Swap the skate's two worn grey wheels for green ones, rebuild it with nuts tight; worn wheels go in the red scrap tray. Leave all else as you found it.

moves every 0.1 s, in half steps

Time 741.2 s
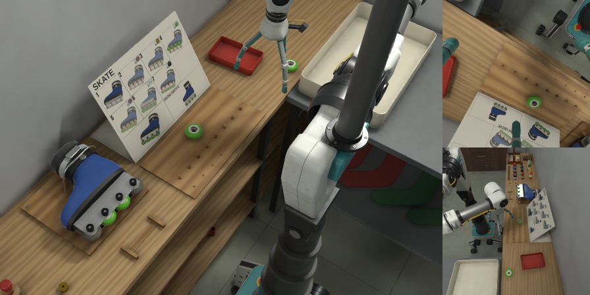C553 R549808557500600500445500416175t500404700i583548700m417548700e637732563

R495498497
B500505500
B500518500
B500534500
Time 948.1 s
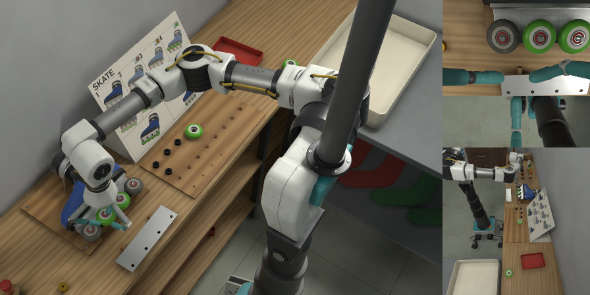C553 R438842439500600500590500544033t500477667i520512668m481511668e497758505

R488500500t500502500i498499500m501499500
R489500498i499499500
R489500498
R491498499
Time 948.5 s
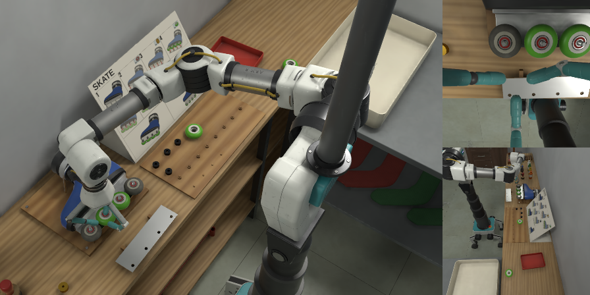C553 R436843439500600500590500544030t500478667i519511667m482510668e496758504

R491498499
R489498498
R488500500
R488500500
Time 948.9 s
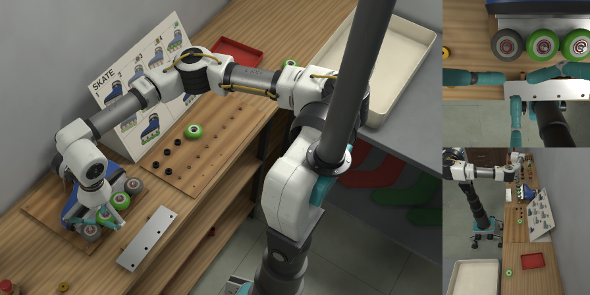C553 R434843439500600500590500544030t500478667i519511667m482510668e496758503

R490500501
R491498499
R491498499
R489498498
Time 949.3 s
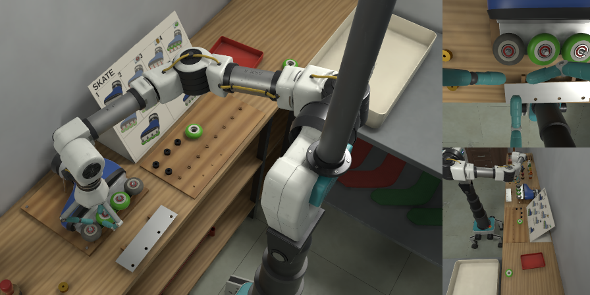C553 R432843440500600500590500544030t500478667i519511667m482510668e495758502

R489498498
R489500498
R491500499
R491500499
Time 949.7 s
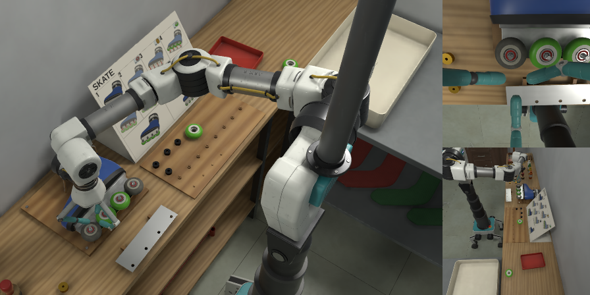C553 R430843440500600500590500544030t500478667i519511667m482510668e495758501

R491498499
R491498499
R491498499
R491502499
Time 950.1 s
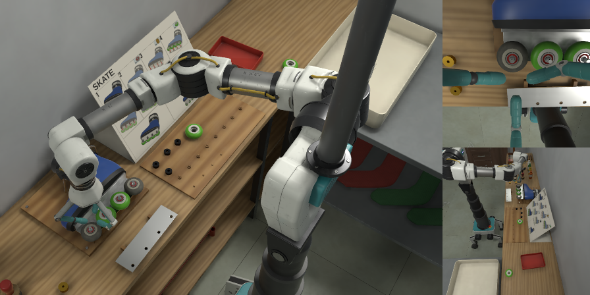C553 R429843440500600500590500544030t500478667i519511667m482510668e494758500

R491504499
R493510500
R493514500
R494520499
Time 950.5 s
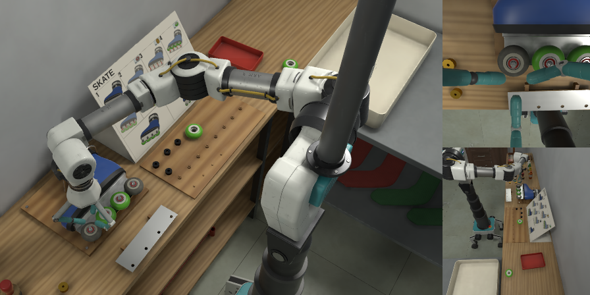C553 R427845441500600500590500544030t500478667i519511667m482510668e494759499

R494524499
R494526499
R494526499
R494524499
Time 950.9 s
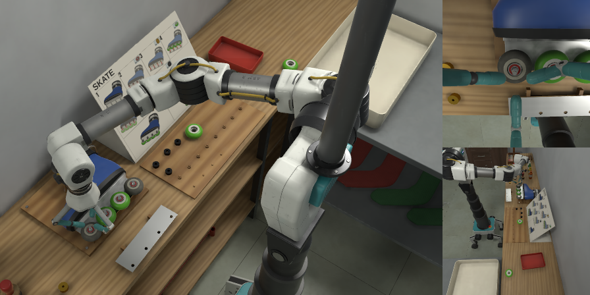C553 R426850441500600500590500544030t500478667i519511667m482510668e494761497

R494520499
R496514500
R497510498
hold
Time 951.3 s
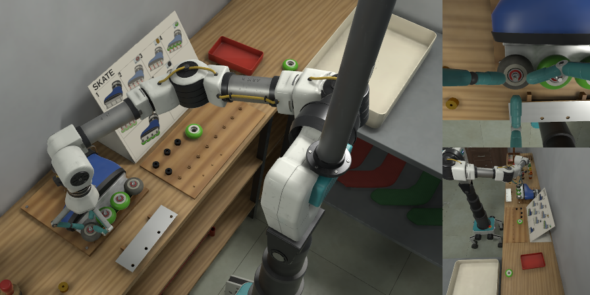C553 R425852441500600500590500544030t500478667i519511667m482510668e494763496

hold
hold
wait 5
R501506498
R501514498
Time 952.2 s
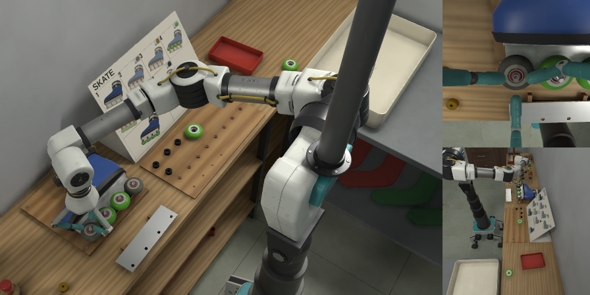C553 R425853441500600500590500544030t500478667i519511667m482510668e494763495

R501522498
R499524497
R499524497
R499522497502500501500
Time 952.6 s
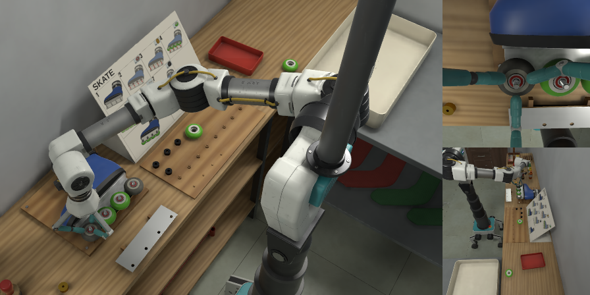C553 R425858441500600500590500544030t500478667i519511667m482510668e494765494

R501514498
hold
R501502498
R501500498t500503500i498499500m503499500
Rt500505500i496498500m505498500
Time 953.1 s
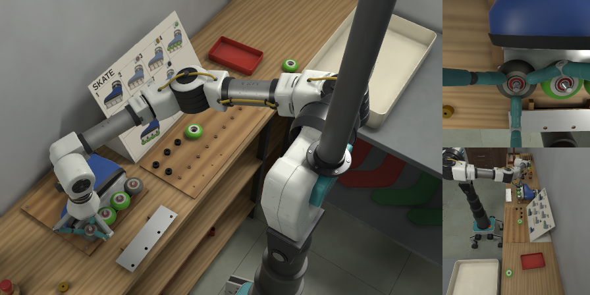C553 R425859441500600500590500544029t500479667i518510667m482510668e494766494

Ri496498500
Rt500505500i496498500m504497500
Rt500504500i496498500m504497500
Rt500504500i496498500m504497500
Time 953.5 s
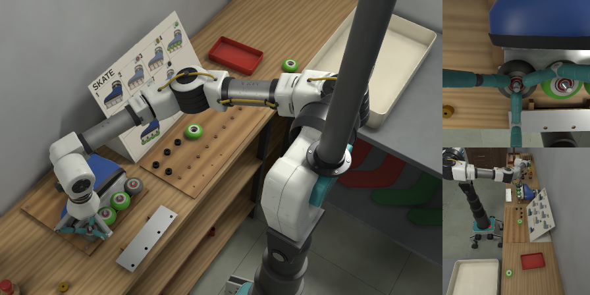C553 R424859441500600500590500544016t500486667i513508667m488507668e494766494

Rt500504501i500500501m501500500
Rt500504501m500501500
Rt500501499i497498498m503498498
Rt500502497i494496496m506496496
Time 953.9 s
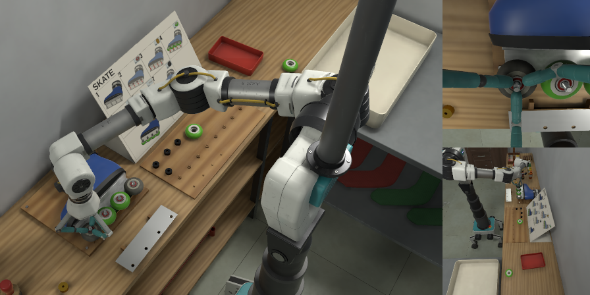C553 R424859441500600500590500544015t500489668i513508668m488507668e494766494

hold
Ri494497497m506497497
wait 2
R501488498
R501474498
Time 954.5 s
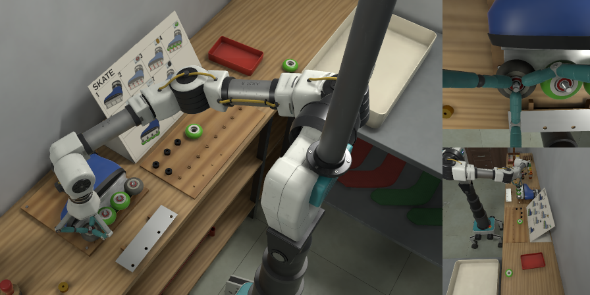C553 R425859441500600500590500544015t500488666i513507667m488506667e494766494

R499462497
R499456497
R502456497
R505458496
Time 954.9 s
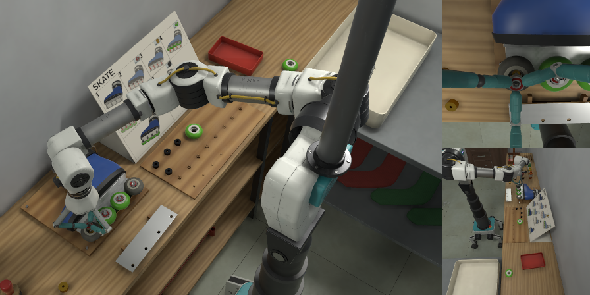C553 R424852441499600500590500544015t500487666i513507667m488506667e494763495

R516468496
R531478495501500498500
R558492493
R582500491
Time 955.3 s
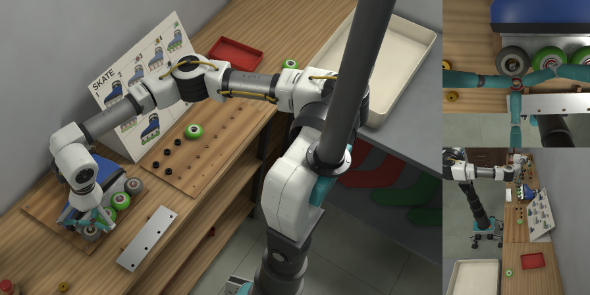C553 R429848441500600501590500544015t500487666i513507667m488506667e495760499

R608506488
R624512488
R622532487
R607554490
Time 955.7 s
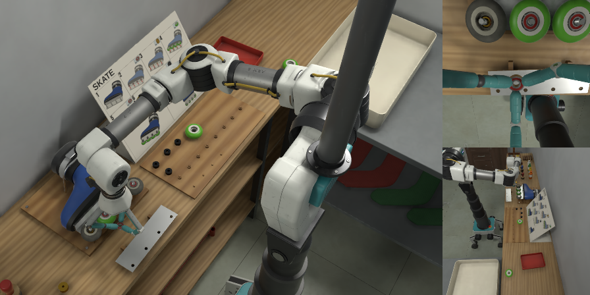C553 R449851439499600501590500544015t500488666i513507667m488506667e500762510

R568576492
R534586495
R509580496
R502562497
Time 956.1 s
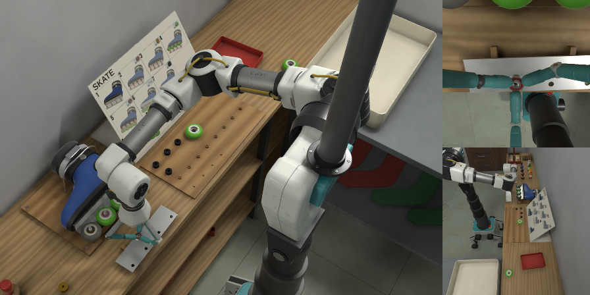C553 R458864439500600501590500544015t500488666i513507667m488506667e504770511

R499542497
R501530498i494498498m506498498
hold
hold
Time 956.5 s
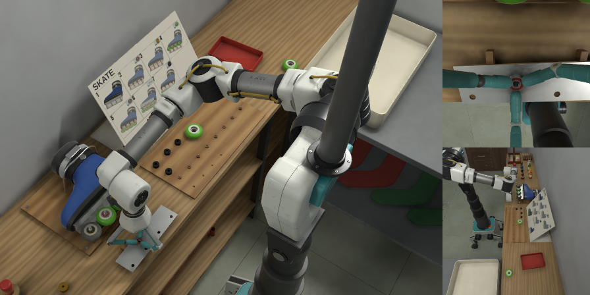C553 R458871439500600501590499544015t500488666i513507668m488507668e504773509

R501500498
hold
hold
Rt500502500i497499499m503499499
Rt500499500i499500500m501500500
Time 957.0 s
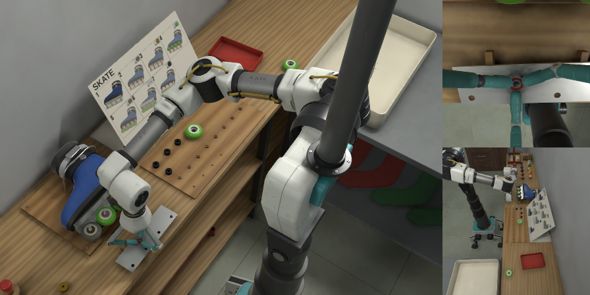C553 R458871439500600500590500544015t500488667i513508668m488507668e504773510

Ri501500500m499500500
Rt500498500i502501500m498501500
Rt500496500i504502500m496502500
Rt500492501i506504500m493504500
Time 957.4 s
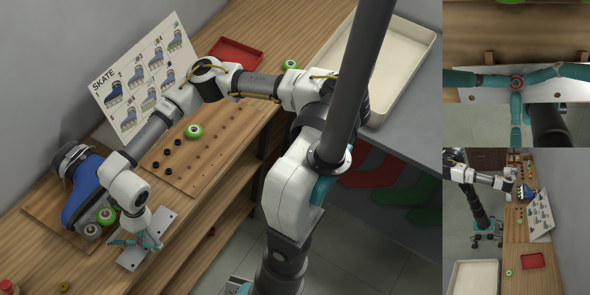C553 R458871439500600500590500544022t500484667i516509668m485508668e504773510

Rt500493501
hold
Rt500498500
Ri500500499m500500499
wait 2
R500484496
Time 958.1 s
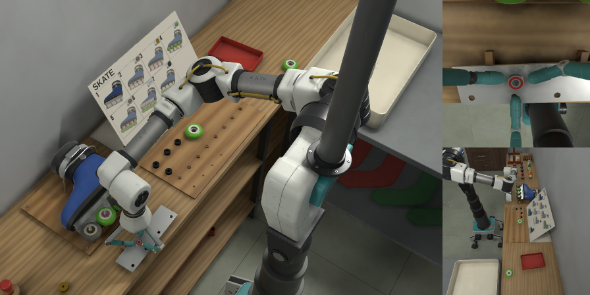C553 R458871439500600500590500544032t500477667i519512667m480511667e504773510

R500464496
R499438497t500503499i497498499m503499499
R499418502t500501500i499499500m501500500
R497406521t500502499i498498499m503499499
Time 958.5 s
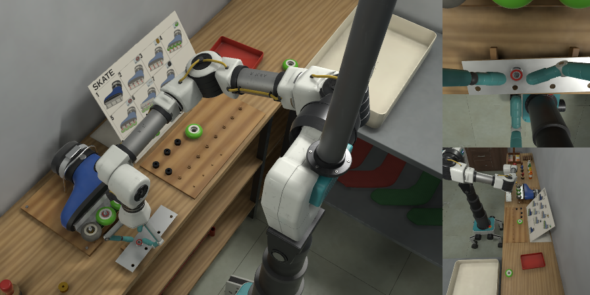C553 R457863439500600500590500544029t500479667i518510667m482510667e504769511

R492408549t500499501i501500501m499500501
R488436586
R484466612i501501501m499501501
R481488629
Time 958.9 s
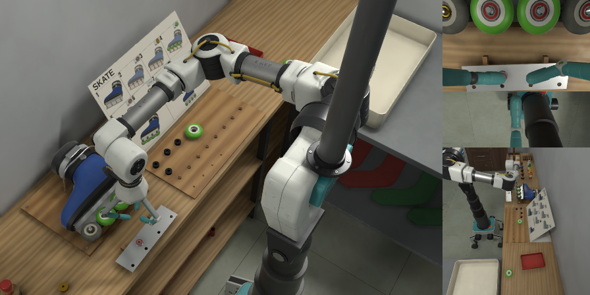C553 R455850451500600500590500544030t500478668i518510668m481510668e508761521

R480496630
R481498621
R484500605
R487506576
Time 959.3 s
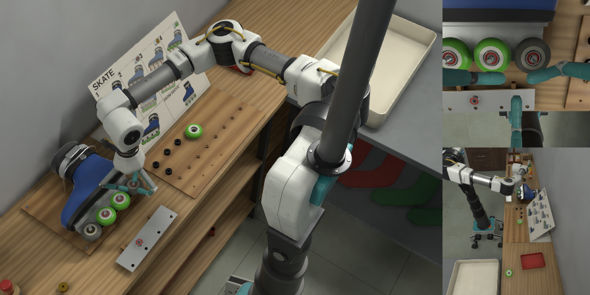C553 R452850473500600500590500544030t500478668i519511668m482511668e516759531

R493512547
R497510521
hold
hold
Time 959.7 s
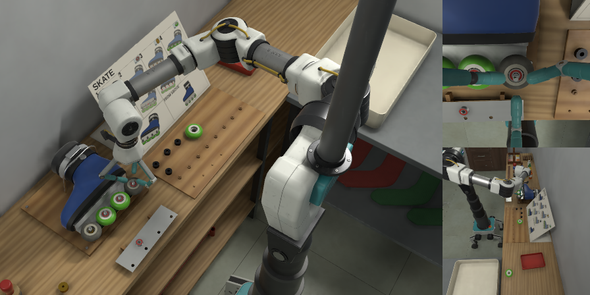C553 R451852480500600500590500544030t500478668i519511668m482511668e519759533

hold
R500508496
R499518497
R499526497
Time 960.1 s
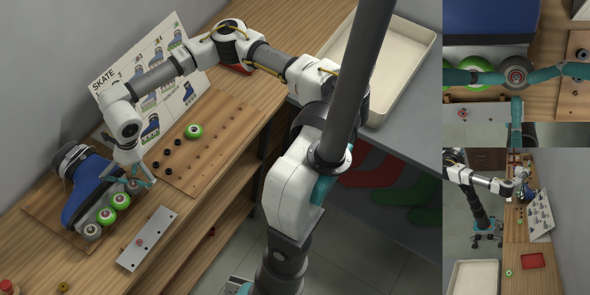C553 R451854480500600500590500544030t500478668i519511668m482511668e518760532

R499528497
R502526497499500502500
R502524497
R501516498
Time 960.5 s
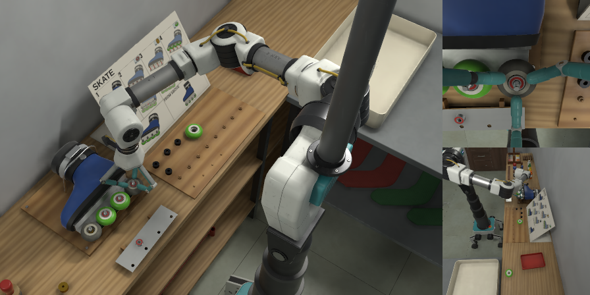C553 R450859479500600500590500544030t500478668i519511668m482511668e519763532

hold
hold
Rt500503500i498499500m502498500
Rt500505500i496497500m504497500
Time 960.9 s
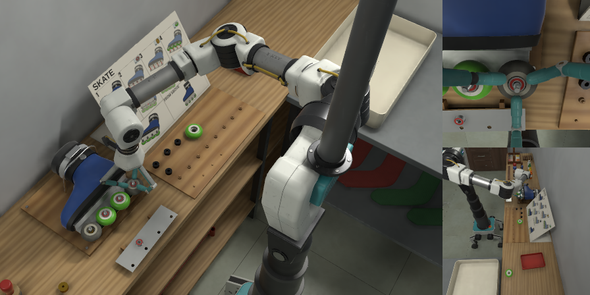C553 R450859479499600500590501544027t500480667i517510667m483510667e519763532

hold
Rt500504500i496498500m504498500
Rt500504501i496498501m504498501
Rt500504501i496498501m504498501
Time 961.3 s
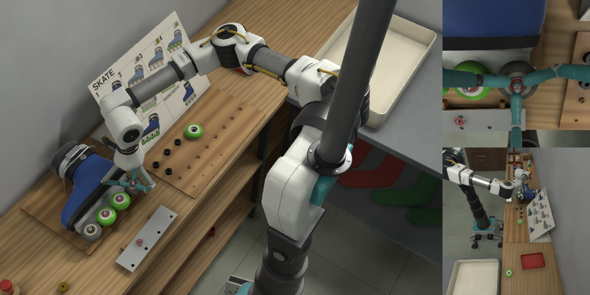C553 R450859479499600500590501544017t500486667i513508668m487507668e519763532

Rt500504501i500500501m500500501
Rt500505500i500501499m500501499
Rt500505500
Rt500500499i497498499m503498499
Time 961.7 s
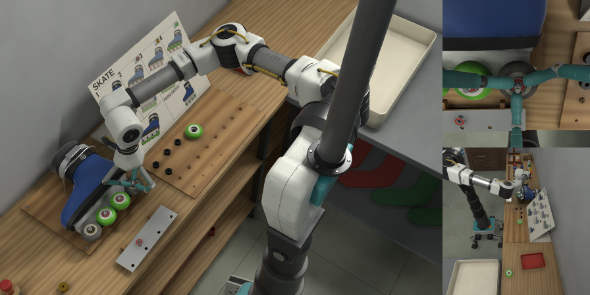C553 R450859479499600500590501544015t500491667i514509667m487509667e519763532

Rt500502498i494496497m506496497
hold
Ri494497498
Rm506497498
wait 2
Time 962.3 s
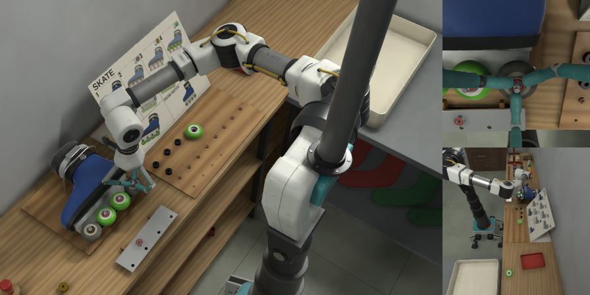C553 R450859479499600500590501544015t500489667i514507667m487507667e519763532

R501490498
R501476498
R501464498
R502456497
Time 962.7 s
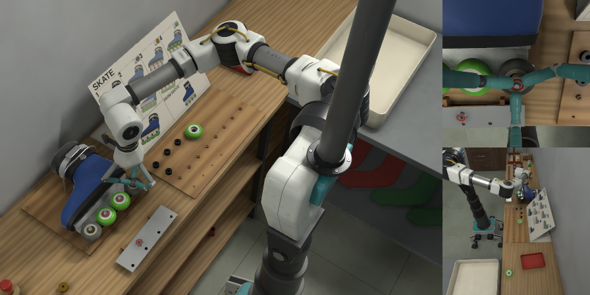C553 R450855479500600500590500544015t500489667i514507668m487507668e519762532

R502456497
R503458495
R508466484
R514478469
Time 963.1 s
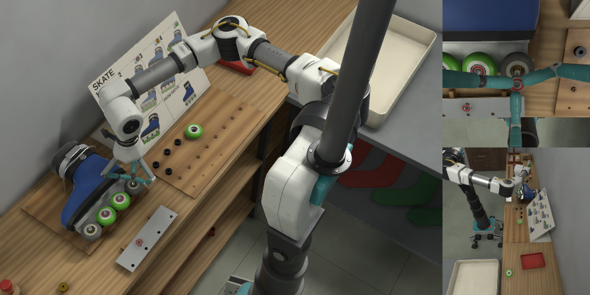C553 R451849478499600500590501544015t500489667i514507668m487507668e519758533

R525490447
R534500425
R545506401
R552514387
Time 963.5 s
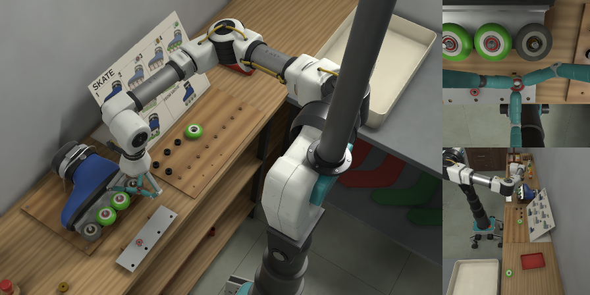C553 R457849465499600500590501544015t500489667i514507668m487507668e516759531

R553532389
R546554404
R531576437
R514586469
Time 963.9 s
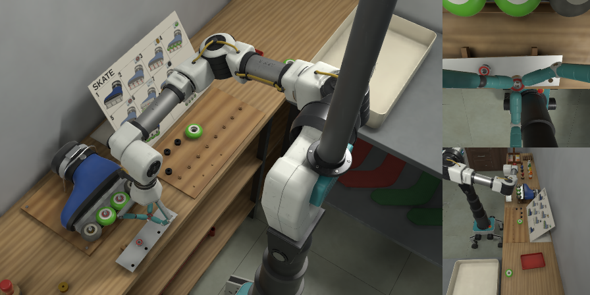C553 R465859451500600500590500544015t500489667i514507668m487507668e512765524

R503578490
R501562498
R498542499
R501530498
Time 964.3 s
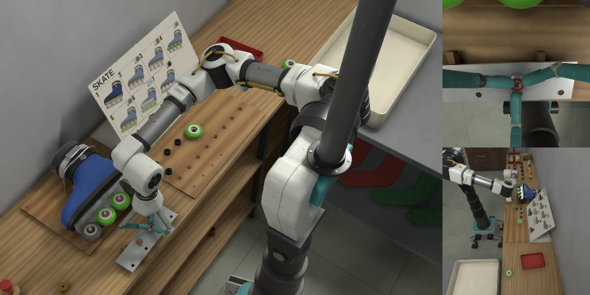C553 R465870450500600500590500544015t500489667i514507668m487507668e512772521

R501516498
hold
hold
hold
Ri495498498m505499498
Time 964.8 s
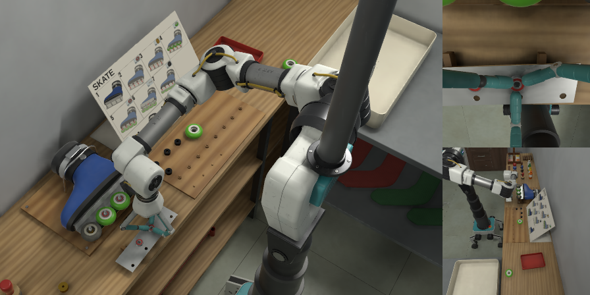C553 R465871450500600500590500544015t500489667i514507668m487507668e513773521

Rt500501499i498499499m502500499
Rt500499500i501500500m499500500
Rt500498500i501501500m498500500
Rt500497500i502501500m498501500
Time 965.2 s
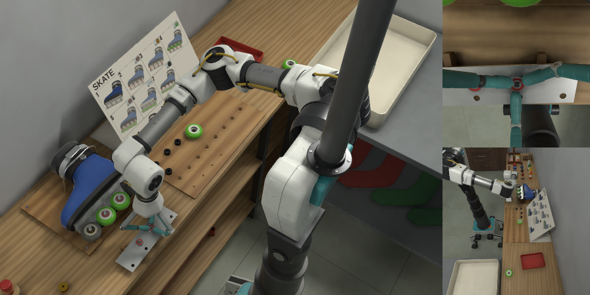C553 R465871450500600500590500544016t500488667i514507668m486507668e513773521

Rt500492501i505503500m495503500
Rt500491501i506504500m495504500
Rt500493500i503503499
Rt500497500
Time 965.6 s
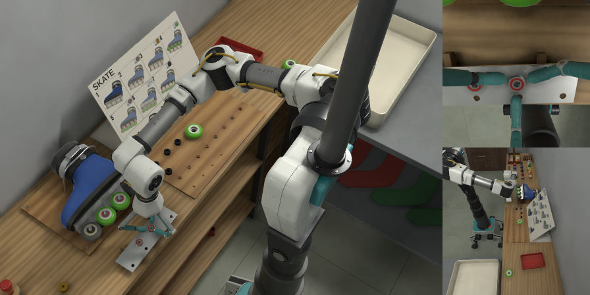C553 R465871450500600500590500544032t500479668i520511668m481511668e513773521

hold
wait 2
R499484497
R499464497
R499436497
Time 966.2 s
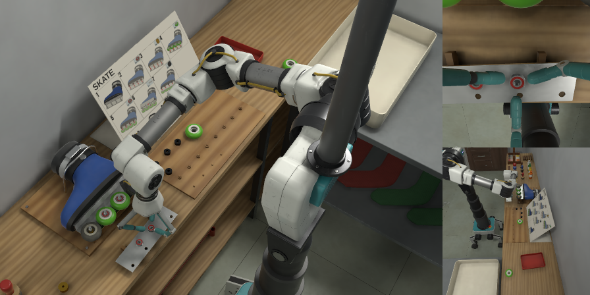C553 R465869450500600500590500544032t500478668i519512667m480511668e512772521

R501414498
R500392500e494438522
R499380509
R492394533
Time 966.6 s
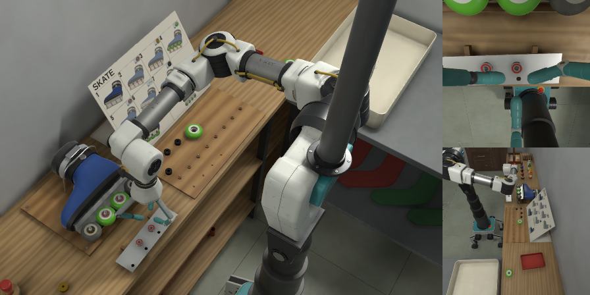C553 R464853451499600500590501544032t500478668i519512667m480511668e512763525

R486420555
R484454561
R486476550
R492492528
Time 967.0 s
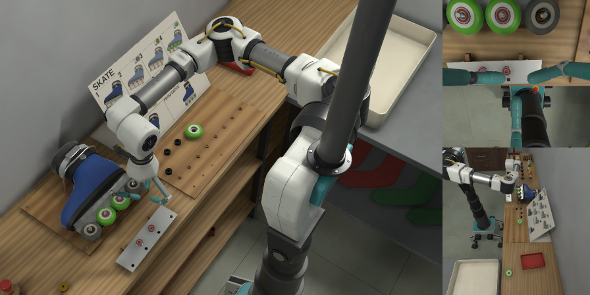C553 R462842460499600500590501544032t500478668i519512667m480511668e515756531

hold
hold
hold
Rt500499501i501500501
Rt500491510i507504510m493504509
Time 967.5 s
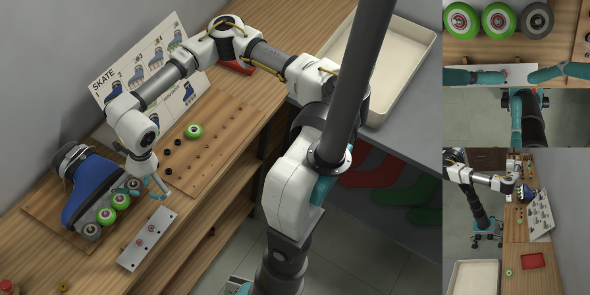C553 R461842462500600500590500544033t500478668i519512667m480511668e516756531

Rt500468525i526515526m474515525
Rt500444529i548527530m452528530
Rt500446518i552530518m449530518
Rt500469506i533519505
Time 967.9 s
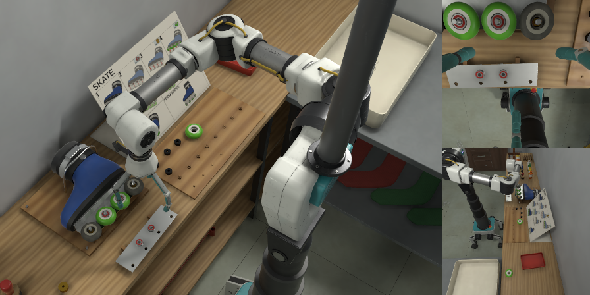C553 R461842462500600500590500544149t500419700i570540700m430541700e516756531

Rt500484499i514508499m486508499
Rt500493499
hold
Rt500503500i498499500m503498500
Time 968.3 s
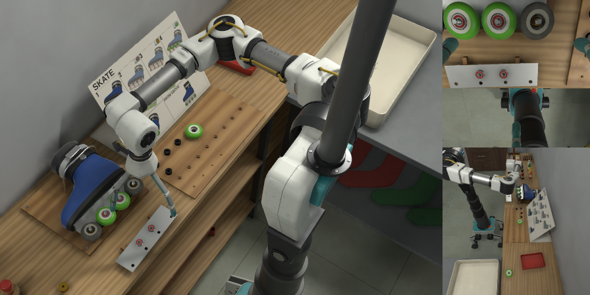C553 R461842462500600500590500544175t500404699i583548699m416549699e516756531

R498498499t500510500i493496500m508495500
R497498501t500512500i490494500m511494500
R496496502t500512500i490494500m511494500
R497496505t500512500i490494500m511494500
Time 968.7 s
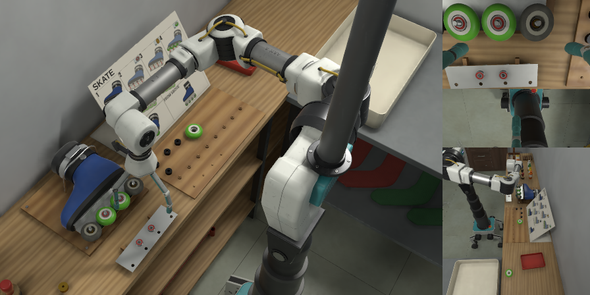C553 R461842463500600500590500544149t500420700i571541700m430541699e516756531

R497496505t500512500i490494500m511494500
R496498507t500512500i490494500m511494500
R494496506t500512500i490494500m511493500
R494496506t500512500i490494500m511493500
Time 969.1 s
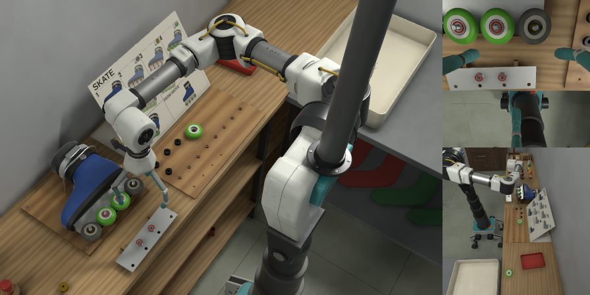C553 R460841464500600500590500544117t500436700i558533700m445532699e516756532

R496496507t500512500i490494500m511493500
R496498507t500512500i490494500m511494500
R495496509t500512500i490494500m511494500
R493496508t500512500i490494500m511494500
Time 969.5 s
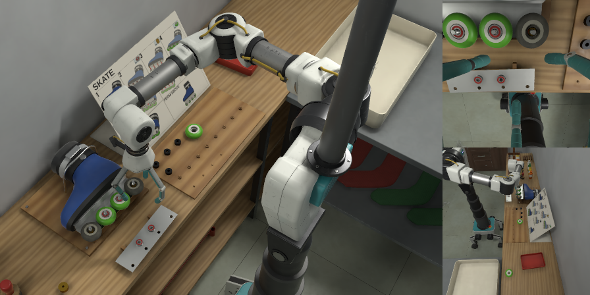C553 R459841466500600500590500544085t500453700i544525700m459524699e517755532

R493496508t500512500i490494500m510494500
R495496509t500505500i489494500m504497500
R494496510t500504500i495498500m504498500
R494496510t500501500i499500500m501500500
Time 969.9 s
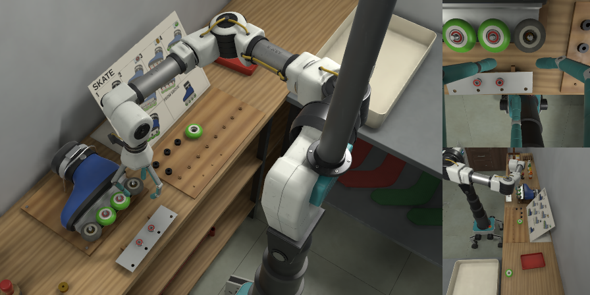C553 R458841468500600500590500544065t500461700i534520700m466519699e517755533

R492496509t500506499i495497499m506496499
R492496509t500501500i498499500m501499500
R492496509i499499500
R492496509
